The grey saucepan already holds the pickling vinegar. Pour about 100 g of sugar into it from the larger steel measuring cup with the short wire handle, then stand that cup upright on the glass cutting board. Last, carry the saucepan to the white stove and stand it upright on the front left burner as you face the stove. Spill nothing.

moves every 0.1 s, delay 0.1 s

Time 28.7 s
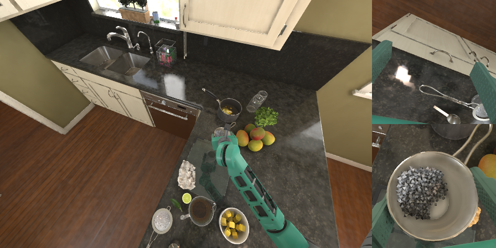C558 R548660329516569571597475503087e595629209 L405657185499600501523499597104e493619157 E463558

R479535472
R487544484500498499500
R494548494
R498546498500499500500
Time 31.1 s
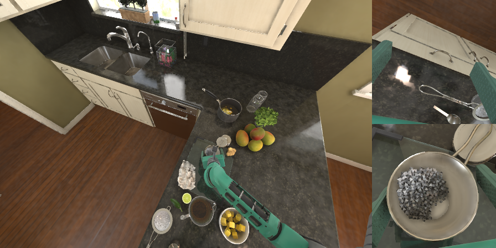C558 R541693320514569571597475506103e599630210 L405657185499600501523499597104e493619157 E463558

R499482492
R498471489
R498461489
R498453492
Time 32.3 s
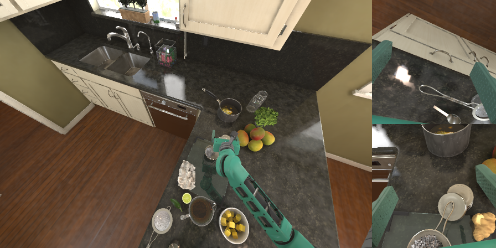C558 R555654336520550584598495479103e597628205 L405657185499600502523499597104e493619157 E463558

R533479546519515511500
R533479546519515512500
R533479546519515512500
R533480544519514511500
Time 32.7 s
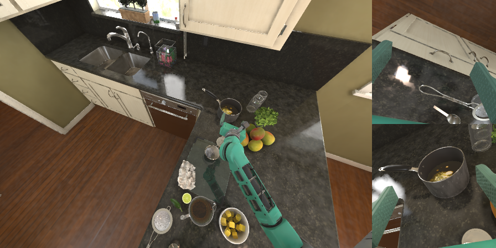C558 R568646354531532589590519462103e588632210 L405657185499600502523499597104e493619157 E463558

R533479544520515511500
R533480543519515511500
R533479543519515511500
R534480543519514511500
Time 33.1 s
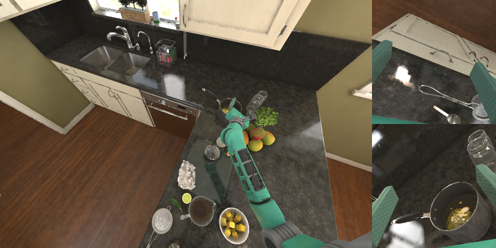C558 R582638372546514588577543452103e580635224 L405657185499600502523499597104e493619157 E463558

R532482541518513511500
R528483536516512510500
R522487528513510508500
R515491520509507506500
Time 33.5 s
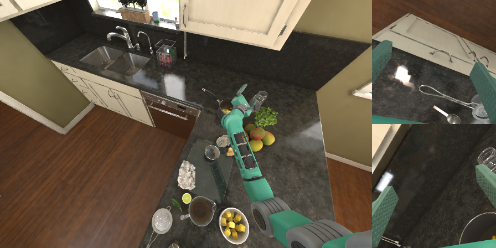C558 R595630388561501579559566453103e575635246 L405657185499600502523499597104e493619157 E463558

R508496511504504503500
hold
hold
R500500500500500500500
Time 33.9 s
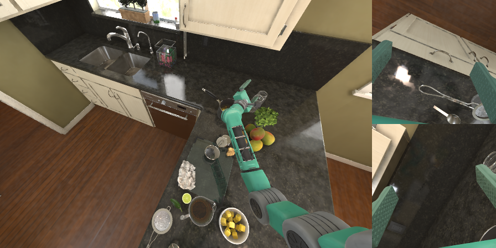C558 R597629391564500577555569454103e574634250 L405657185499600501523499597104e493619157 E463558

hold
hold
B506504500
B516510500
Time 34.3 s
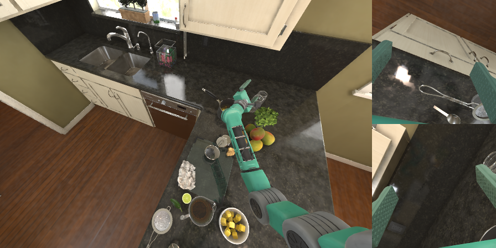C558 R597629391564500577555569454103e574634250 L405657185499600501523499597104e492619157 E463558

B528517500
B539522500
B547527500
B552530500
